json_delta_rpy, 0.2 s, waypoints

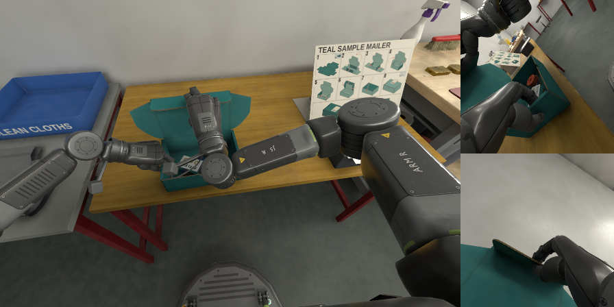R 531 62 247, 90 24 -36, 37 3 93, 0, tips 15 43 124, 24 56 126, 7 56 125, -10 43 55, -22 42 51. L 452 179 54, 23 -15 -96, -7 98 -17, 4, tips 15 -39 124, 24 -58 125, 8 -58 125, -10 -43 56, -22 -41 51. Base. Head -5 49. Camera 98 -6 571, 61 -6 -79, -8 -100 1

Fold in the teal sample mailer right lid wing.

{"right": {"position": {"x": -15.9, "y": -0.8, "z": 2.9}, "rotation": {"roll": -1.2, "pitch": 4.2, "yaw": 0.0}, "thumb": {"thumb_x": 3.7, "thumb_y": 25.9, "thumb_z": -13.2}, "index": {"index_x": -3.0, "index_y": -12.7, "index_z": -5.9}, "middle": {"middle_x": -2.0, "middle_y": -12.7, "middle_z": -5.9}, "ring": {"ring_x": -0.3, "ring_y": -0.6, "ring_z": 0.7}, "little": {"little_x": 0.5, "little_y": 0.0, "little_z": 0.1}}, "left": {"position": {"x": -0.3, "y": 0.1, "z": -2.0}, "rotation": {"roll": 0.0, "pitch": 0.1, "yaw": -0.1}, "grip": 0.00, "thumb": {"thumb_x": 4.0, "thumb_y": -25.0, "thumb_z": -11.0}, "index": {"index_x": -2.0, "index_y": 11.0, "index_z": -4.0}, "middle": {"middle_x": -3.0, "middle_y": 15.0, "middle_z": -7.0}, "ring": {"ring_x": -0.2, "ring_y": -0.3, "ring_z": -0.2}, "little": {"little_x": 0.6, "little_y": 0.5, "little_z": 0.9}}, "base": {"forward": 0.1, "left": 0.0, "turn_left": 0.0}, "head": {"pan": -0.1, "tilt": 0.0}}
